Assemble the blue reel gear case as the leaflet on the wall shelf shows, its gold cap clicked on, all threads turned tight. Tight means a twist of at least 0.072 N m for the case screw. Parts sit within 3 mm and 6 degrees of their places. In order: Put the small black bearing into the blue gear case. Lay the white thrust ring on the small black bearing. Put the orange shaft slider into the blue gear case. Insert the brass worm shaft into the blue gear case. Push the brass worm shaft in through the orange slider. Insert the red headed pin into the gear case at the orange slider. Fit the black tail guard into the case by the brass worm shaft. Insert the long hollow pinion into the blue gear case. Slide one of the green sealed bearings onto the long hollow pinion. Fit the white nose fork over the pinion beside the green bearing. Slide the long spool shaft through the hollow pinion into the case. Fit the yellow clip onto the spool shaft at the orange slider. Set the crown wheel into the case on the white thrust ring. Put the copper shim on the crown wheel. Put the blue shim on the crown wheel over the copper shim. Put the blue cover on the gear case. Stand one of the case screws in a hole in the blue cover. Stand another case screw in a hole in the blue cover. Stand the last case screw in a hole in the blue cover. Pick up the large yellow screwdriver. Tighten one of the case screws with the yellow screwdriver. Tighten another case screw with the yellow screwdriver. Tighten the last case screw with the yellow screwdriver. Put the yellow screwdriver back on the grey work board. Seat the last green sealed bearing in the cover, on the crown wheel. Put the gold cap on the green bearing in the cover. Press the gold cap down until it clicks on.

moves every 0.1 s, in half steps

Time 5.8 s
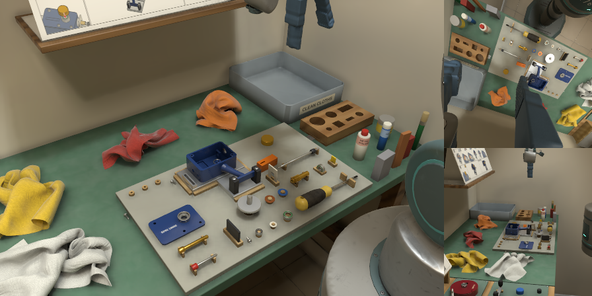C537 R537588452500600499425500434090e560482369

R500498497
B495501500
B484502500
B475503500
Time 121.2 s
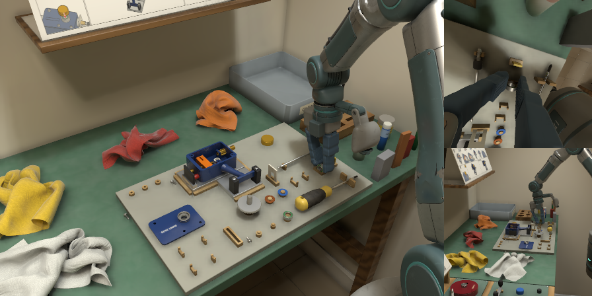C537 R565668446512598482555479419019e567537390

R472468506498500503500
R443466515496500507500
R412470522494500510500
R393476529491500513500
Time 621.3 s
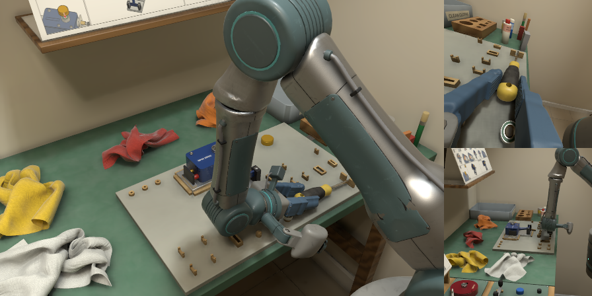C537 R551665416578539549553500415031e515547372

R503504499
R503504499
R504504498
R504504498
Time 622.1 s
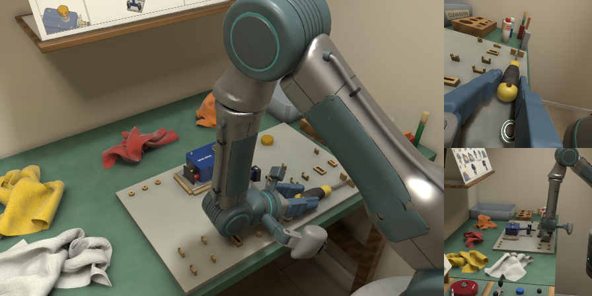C537 R551666416578539549553500415031e515547372

hold
hold
R503498499497502501512
R504498498
hold
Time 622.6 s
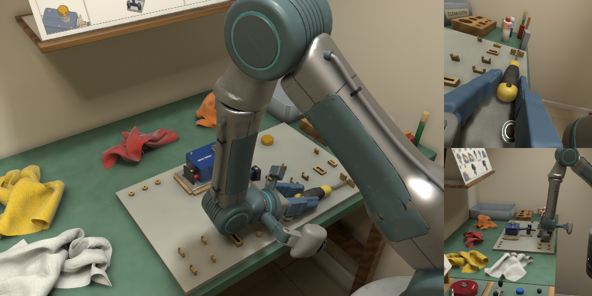C537 R551666416578540548552499415031e516547372

hold
hold
hold
hold
R502492497
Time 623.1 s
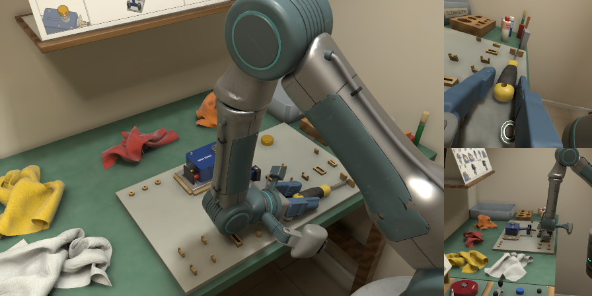C537 R551666416578540547552499415043e516547372

R503484495
R503472495
R501464498
R502466501
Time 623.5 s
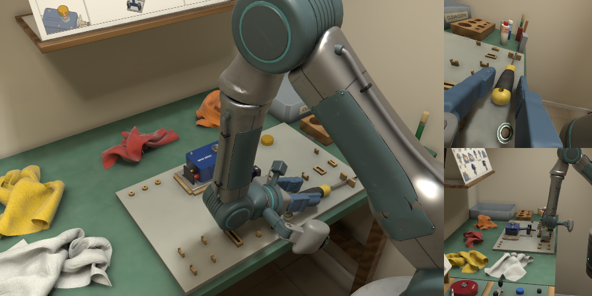C537 R552661415578540547552499415043e518543370

R502476501
R503486499
hold
hold
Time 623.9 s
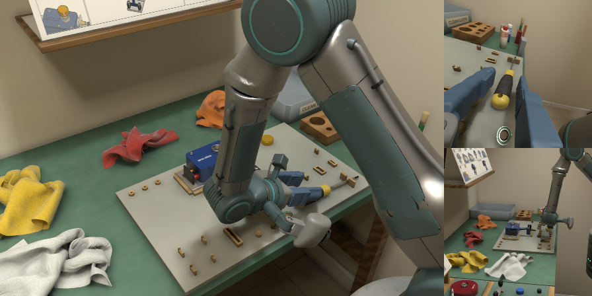C537 R552658415578540547552499415043e521540368

hold
hold
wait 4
R500492500498500503497
R498488496493500507492
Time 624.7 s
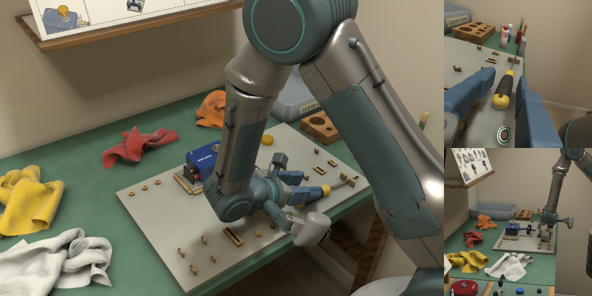C537 R551657416578542547552499415040e521540368

R493486489482502522500
R483488482469504535495
R475494477457506548500
R470504473451506556500
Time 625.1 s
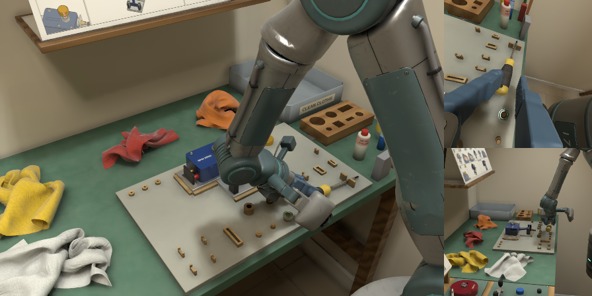C537 R548656412567566534551493414030e535528361

R467512470448504559500
R464516468448504559500
R463518469449506560500
R465518473452506555497
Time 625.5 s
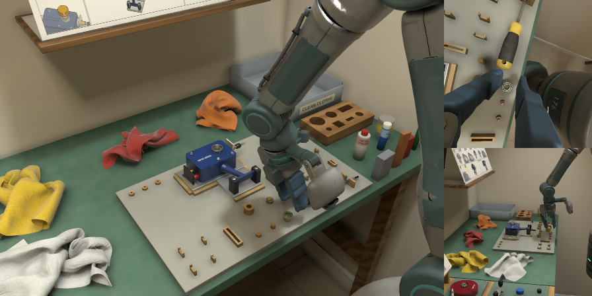C537 R541659406534594502553483417030e551521359

R474514482464504543500
R483510486477502528500
R492506490488502514500
R497502493
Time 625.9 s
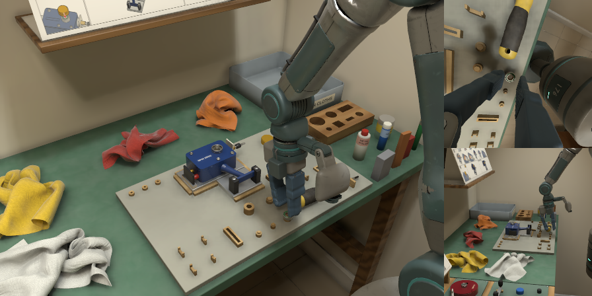C537 R537662403512598483555479419027e555522364

R499498497499500502500
hold
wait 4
R501500496
hold
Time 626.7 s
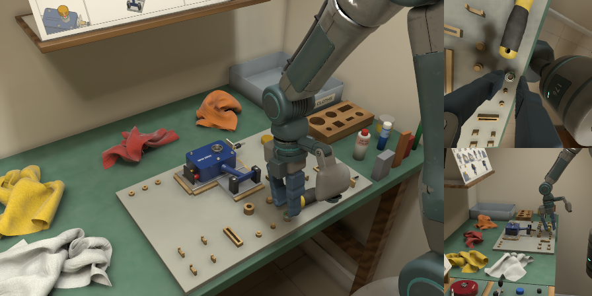C537 R537662403512598482555479420027e555522364

R501498496
hold
hold
R501502498
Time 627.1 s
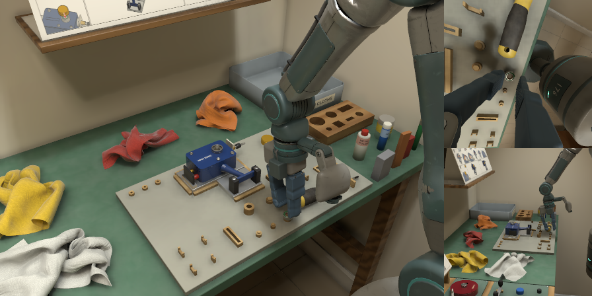C537 R537662402512598482555479420027e555522364

R501508498
R501516498
R501522498
R502522501
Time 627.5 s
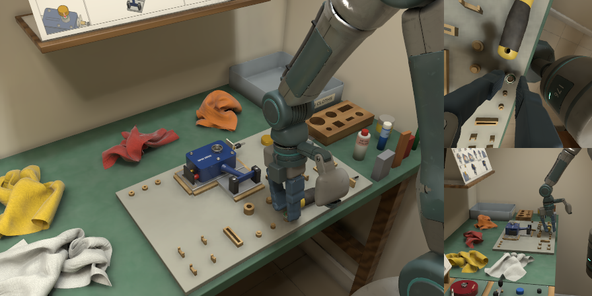C537 R537665402512598482555479420027e553524366

R502516501
R500506500
R498502499
hold
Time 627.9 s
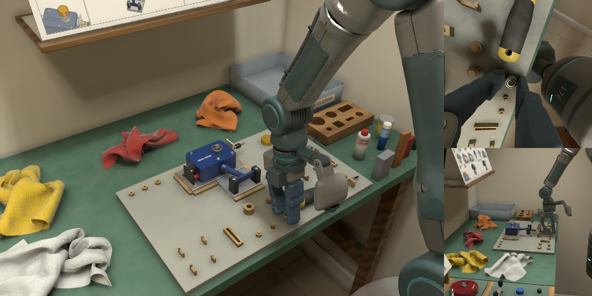C537 R537668403512598482555479420027e553525368

hold
hold
R501496498500500500492
hold
R501498498
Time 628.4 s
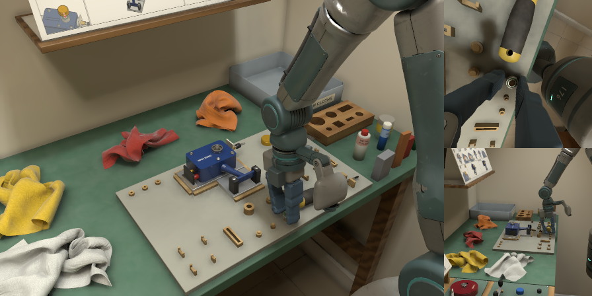C537 R537668403512598482555479420027e553525368

hold
hold
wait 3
R501494498
R499488497
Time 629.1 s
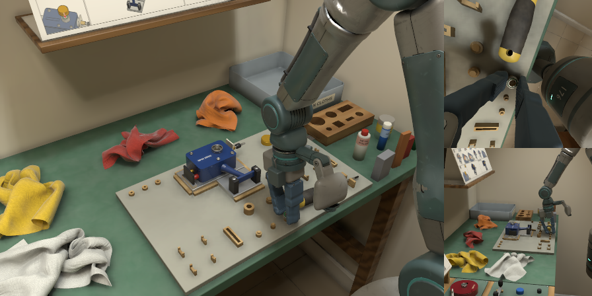C537 R537668403512598482555479420021e553525368

R495478504
R487470513
R468464534
R450462554
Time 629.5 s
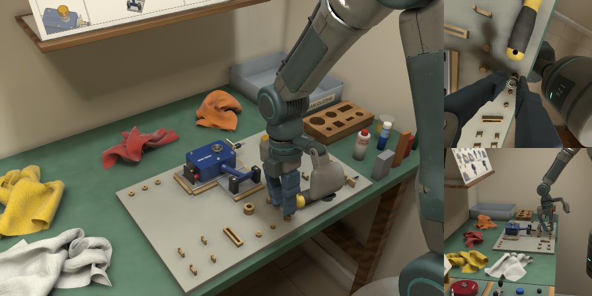C537 R534662407512598482555479420021e553524366

R439462568
R434462572
R430466574
R431468577
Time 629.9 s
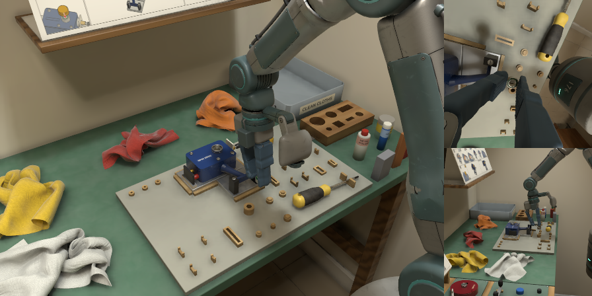C537 R522656420512598482555478420021e547528372

R431470577
R432472575
R433476573
R436480568
